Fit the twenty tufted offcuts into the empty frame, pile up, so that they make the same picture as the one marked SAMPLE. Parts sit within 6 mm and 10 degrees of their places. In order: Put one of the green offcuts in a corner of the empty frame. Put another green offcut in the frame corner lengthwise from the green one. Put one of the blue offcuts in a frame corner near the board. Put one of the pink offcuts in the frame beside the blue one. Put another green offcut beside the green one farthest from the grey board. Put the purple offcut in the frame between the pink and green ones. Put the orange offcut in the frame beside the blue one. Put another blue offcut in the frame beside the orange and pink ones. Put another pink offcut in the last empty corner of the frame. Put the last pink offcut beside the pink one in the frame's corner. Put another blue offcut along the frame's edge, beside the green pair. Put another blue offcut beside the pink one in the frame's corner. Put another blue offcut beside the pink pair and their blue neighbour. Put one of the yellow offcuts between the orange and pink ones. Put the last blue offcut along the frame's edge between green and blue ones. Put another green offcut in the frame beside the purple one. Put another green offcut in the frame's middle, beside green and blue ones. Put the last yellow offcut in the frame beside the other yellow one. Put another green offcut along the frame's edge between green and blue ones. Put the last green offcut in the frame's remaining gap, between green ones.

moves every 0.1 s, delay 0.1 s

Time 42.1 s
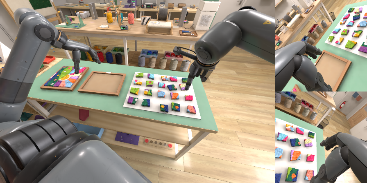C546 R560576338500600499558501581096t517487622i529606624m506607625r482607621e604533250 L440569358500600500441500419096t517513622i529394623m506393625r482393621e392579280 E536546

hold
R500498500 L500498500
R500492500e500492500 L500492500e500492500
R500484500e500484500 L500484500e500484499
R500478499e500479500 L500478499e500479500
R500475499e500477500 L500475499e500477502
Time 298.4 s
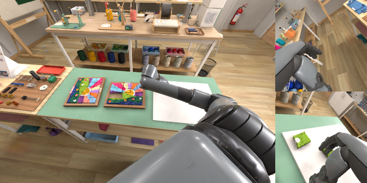C550 R541641371500600499593501536069t517504624i527589625m506589625r487540566e587594304 L343581259500600500599500514096t517513622i529394623m506393625r482393621e388530172 E469550

R544505497500523499500e515487496
R534505498499518499500e510492497
R524505499499512499500
R514505499500507499500
R506502500
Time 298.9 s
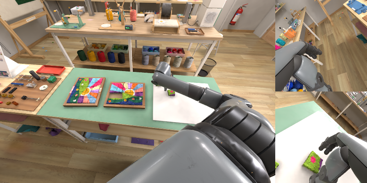C550 R563644370500600498600500497069t517504624i527589625m506589625r487540566e593589301 L343581259500600500599500514096t517513622i529394623m506393625r482393621e388530172 E469550

hold
R500500500500500500500
R499500500
R499503501
R499510502500501500500t500505500i500498500m500498500r500500499
R499513501t500502500r500500501
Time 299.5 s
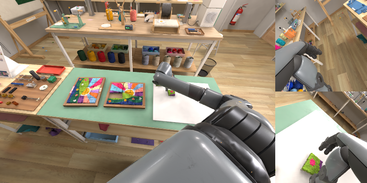C550 R565645370500600499600500494069t517504624i527589625m506589625r487540566e593590300 L343581259500600500599500514096t517513622i529394623m506393625r482393621e388530172 E469550

R499513500t500502500i500499500r500500501
R500509500t500505500i500497500m500496500r500500499
Rt500501500i500499500m500499500r500500499
Rt500505500i500497500m500497500
R500500500t500498500i500501500m500501500r500500501
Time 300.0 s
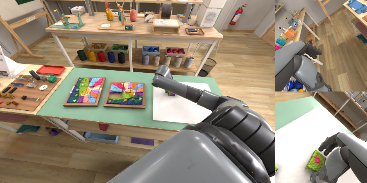C550 R564651370500600499600500493060t517509624i527586625m506585625r487540566e592592301 L343581259500600500599500514096t517513622i529394623m506393625r482393621e388530172 E469550

Ri500501500
Rt500504500i500495500m500495500
Rt500511500i499489500m500488500
Ri499488500m500488500
Rt500510500i499490500m500495500
Rt500501500i500500499m500500499
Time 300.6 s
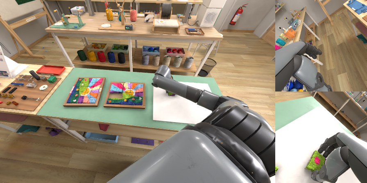C550 R564651370500600499600500493047t517514624i526579625m506577625r487540567e592592300 L343581259500600500599500514096t517513622i529394623m506393625r482393621e388530172 E469550

Rt501506499i500499499m500498499r500500498
Rt501510498i500497499m500496498r500500497
Rt501511499i500495500
R500496500t501511499i499493500m500494499r500500497
R500490500r500500497
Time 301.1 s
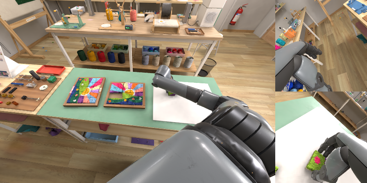C550 R564651370500600499600500493047t517515624i526579625m506577624r487541564e592592300 L343581259500600500599500514096t517513622i529394623m506393625r482393621e388530172 E469550

R497486499500498500500
R491486499500493500500r500500497
R483486499500486500500
R475487498500479500500e506488504
R466491498500472500500i500494499r500501497
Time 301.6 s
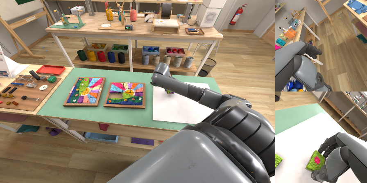C550 R559643370500600499600500509046t517515624i526578625m506577625r487541560e593589301 L343581259500600500599500514096t517513622i529394623m506393625r482393621e388530172 E469550

R459496497500466500500
R455499497500462501500
R455499497500461501500
R455500497500462500500r500501499e501489507
R454500497500462500500e500489508
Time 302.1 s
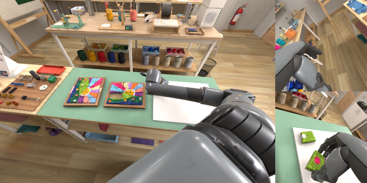C550 R536642368501600499572500570046t517515624i526578625m506577625r487542557e595584304 L343581259500600500599500514096t517513622i529394623m506393625r482393621e388530172 E469550

R454500497500461501500e499491507
R454500497500461501500
R455500498500462501500
R455499498500462501500
R454499498500461501500
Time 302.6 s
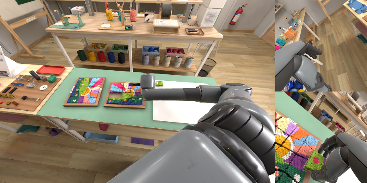C550 R510642367501600499506501600046t517515624i526578625m506576624r486542556e593580309 L343581259500600500599500514096t517513622i529394623m506393625r482393621e388530172 E469550

R454500498499461501500e490494513
R454500498499462501500e487495515
R454499498500462502500e484495516
R454499498500461502500
R454499498500461501500
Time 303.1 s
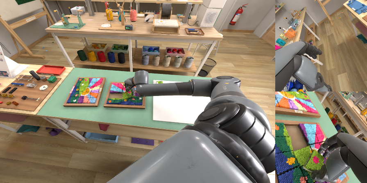C550 R485642365501600499437501578046t517515624i526578625m506576624r486542556e586578316 L343581259500600500599500514096t517513622i529394623m506393625r482393621e388531172 E469550

R454499498500462501500
R454499498499462501500
R457500499499464501500
R462501499500469501500
R470502498500476501500
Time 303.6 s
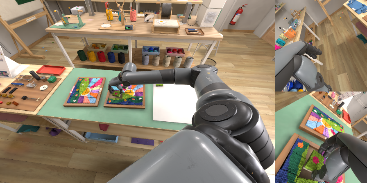C550 R461643363501600499402501517046t517515624i526578625m506576624r486542556e568574328 L343581259500600500599500514096t517513622i529394623m506393625r482393621e388530172 E469550

R479503498500483501500
R488503499500490500500
R496501500500496500500
R500500501
hold
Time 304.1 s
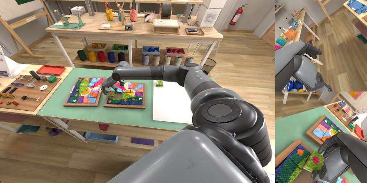C550 R453644363501600499400501494046t517515624i526578625m506576624r486542556e556574332 L343581259500600500599500514096t517513622i529394623m506393625r482393621e388530172 E469550

hold
R503501501508502500500
R504503502514503500500
R503504500510502501500
R501504499
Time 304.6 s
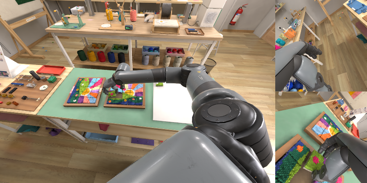C550 R454645364500599511400501497046t517515624i526578625m506576624r486542556e559575331 L343581259500600500599500514096t517513622i529394623m506393625r482393621e388530172 E469550

R500504497
R499502496499500499500
R499503500493500499500
R500504504488500500500
R498507504491500500500
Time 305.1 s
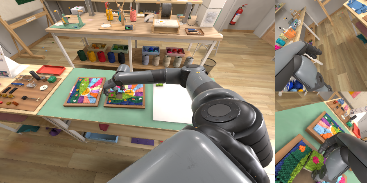C550 R454647363501600506400501498046t517515624i526578625m506576624r486542556e558575331 L343581259500600500599500514096t517513622i529394623m506393625r482393621e388530173 E469550

R497509502496500500500
R497506501
hold
hold
R500500500
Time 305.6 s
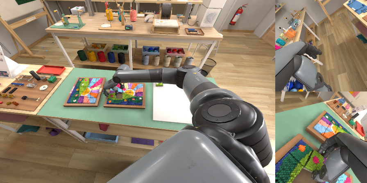C550 R453650364501600500400501497046t516514624i526577624m506576624r486542556e554577331 L343581259500600500599500514096t517513622i529394623m506393625r482393621e388530172 E469550

Rt501508499i500497500m500497499
Rt500503500i500499500m500499500
Rt500499500i500501500m500501500
Rt500499500i500501500m500501500
Rt500498500i500502500m500502500
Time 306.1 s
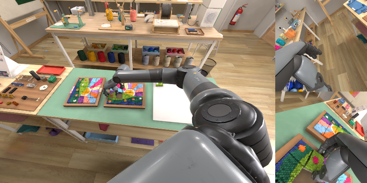C550 R453650364501600500400501497048t516513624i526578625m506577625r486542556e554577331 L343581259500600500599500514096t517513622i529394623m506393625r482393621e388530172 E469550

Rt500498500i500503500m500503500
Rt500495500i501506500m500507500r500499502
Rt500494500i501507500m500510500r500499505
Rt501495500m500507500r500500506
Rr500499505
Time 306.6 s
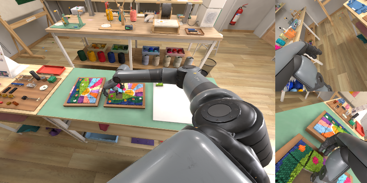C550 R453650364501600500400501497061t516508624i527585625m506585625r487541559e554577331 L343581259500600500599500514096t517513622i529394623m506393625r482393621e388530172 E469550

Rr500499505
Rr500499504
Rm500501500
R500499500r500500502
R500497500
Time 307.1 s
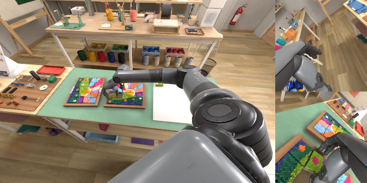C550 R453650364501600500400501497064t517506624i527587625m506587625r487541566e554577331 L343581259500600500599500514096t517513622i529394623m506393625r482393621e388530172 E469550

R500493500
R501490500
R508488502500504500500
R517487505500508500500
R529487509500513500500e529487497
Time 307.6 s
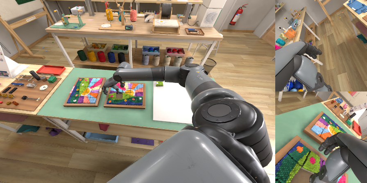C550 R456645364501600500400501502065t517506624i527587625m506587624r487541567e557575331 L343581259500600500599500514096t517513622i529394623m506393625r482393621e388530172 E469550

R539487513500518500500e537486493
R549491516500524500500e542486488
R556494518499527501500
R559497519499528501500
R559500520500529500500
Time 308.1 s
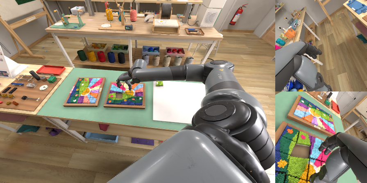C550 R481640373500600499409500542065t517506624i527587625m506587624r487541567e578567326 L343581259500600500599500514096t517513622i529394623m506393625r482393621e388530172 E469550

R559502520500529499500
R559504520500529500500
R559505520500529500500
R559506520500528500500
R559506520500528500500
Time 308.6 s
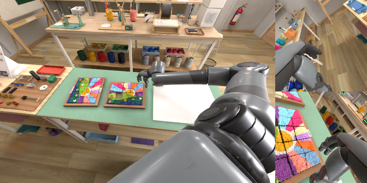C550 R514641384500600500446500584065t517506624i527587625m506587624r487541567e594562315 L343581259500600500599500514096t517513622i529394623m506393625r482393621e388530172 E469550

R558505519500528500500
R552505517500526499500e508492492
R542506514500521499500e504495496
R531506511500515500500
R520505507500510500500
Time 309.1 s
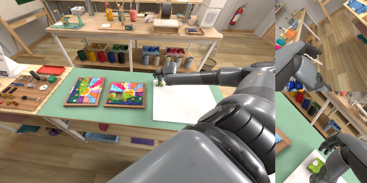C550 R542644394500600499489501599065t517506624i527587625m506587624r487541567e600557309 L343581259500600500599500514096t517513622i529394623m506393625r482393621e388530172 E469550

R510503503500505500500
hold
R500500500
hold
R500501500t500502500i500497500m500497500
R499507500i500498500m500499500
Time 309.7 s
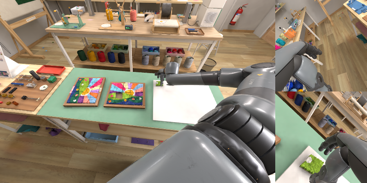C550 R545645395500600499496501600065t517506624i527587625m506587625r487541567e601558309 L343581259500600500599500514096t517513622i529394623m506393625r482393621e388530172 E469550

R498513499499499499500t500507500i500496500m500497500r500500498
R499513499t500499500i500499500m500499500r500499500
R500511500t500503500i500498500m500497500r500500499
R500506500t500499500i500501500m500499500r500500501
Rt500501500
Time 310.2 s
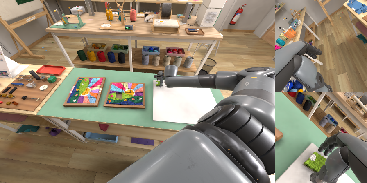C550 R545651395501600498495502600058t517509624i527583625m506584625r487540566e599562309 L343581259500600500599500514096t517513622i529394623m506393625r482393621e388530172 E469550

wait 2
Rt500505500i499494500m500494500
Rt500510500i499488500m500489500
Rt500511500i499488500m500488500
Rt500511500i499494500m500495500
Rt500501500i500500499m500500499
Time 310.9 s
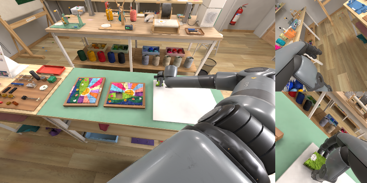C550 R545651395501600498495502600043t517516624i526575625m506575625r487540567e599563309 L343581259500600500599500514096t517513622i529394623m506393625r482393621e388530172 E469550

Rt500505499i500499500m500498499r500500499
Rt501508498i500496499m500495498r500500497
Rt501510499i500495500
R500496500t501511498i499493499m500493498r500500497
R500490500m500493499r500500497
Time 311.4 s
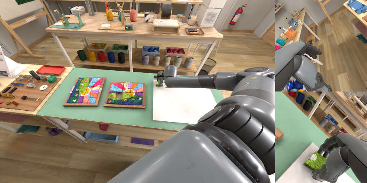C550 R545651395501600498495502600042t517516624i526575625m506575624r487540564e599563309 L343581259500600500599500514096t517513622i529394623m506393625r482393621e388530172 E469550

R496486499500498500500r500500497
R490486496500494500500m500494499r500500497
R482486492500489500500
R472486488500483500500r500501497
R462489485500478500500
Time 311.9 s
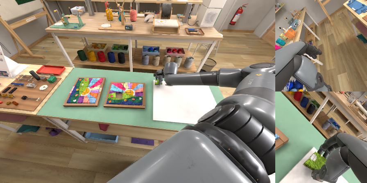C550 R541645393501600499486501599042t517516623i526574625m506575625r487540560e600558309 L343581259500600500599500514096t517513622i529394623m506393625r482393621e388530172 E469550

R454495481500474500500
R450499480500471501500r500501498
R449500480500470501500
R449500480500470500500e485504515
R450500480500470500500
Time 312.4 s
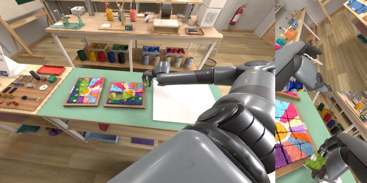C550 R516642383501600499440501580042t517516623i526574625m506575625r487542557e596559313 L343581259500600500599500514096t517513622i529394623m506393625r482393621e388530172 E469550

R450499480499470501500
R450500479499470500500
R450500480500470500500
R449500480500470500500
R453500481500472500500
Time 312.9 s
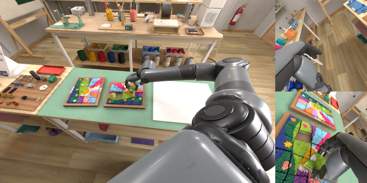C550 R487642371501600499406501534042t517516623i526574625m506575625r486542556e583563323 L343581259500600500599500514096t517513622i529394623m506393625r482393621e388530172 E469550

R459502483500476500500
R468504487500481501500
R478505491500486501500
R488504495501492500500
hold
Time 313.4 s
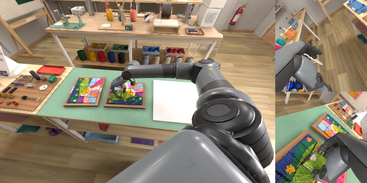C550 R467644363500600499400500492042t517516623i526574625m506575625r487542556e567569330 L343581259500600500599500514096t517513622i529394623m506393625r482393621e388530172 E469550

R500500500
hold
hold
R501500500496499504500
R502500500492497507500
